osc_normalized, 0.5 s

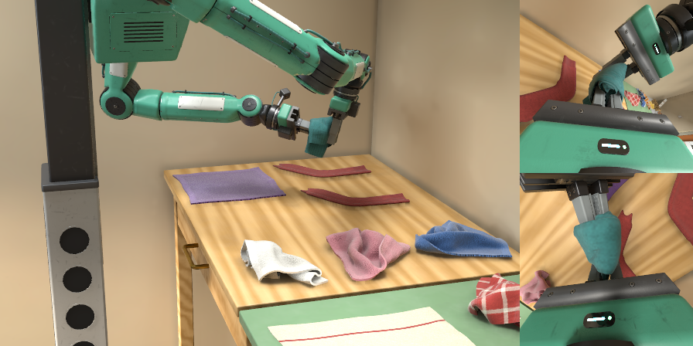R 573 120 322, -20 11 -97, 54 84 -2, 12. L 549 133 339, 82 -53 -22, -27 -70 67, 6. Base. Camera -136 -1748 846, 25 92 -30, 97 -26 0

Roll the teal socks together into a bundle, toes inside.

[0.003, 0.004, 0.000, -0.003, 0.002, 0.001, 0.87, 0.000, 0.000, 0.000, 0.002, -0.010, 0.000, 1.00, 0.000, 0.000, 0.000]
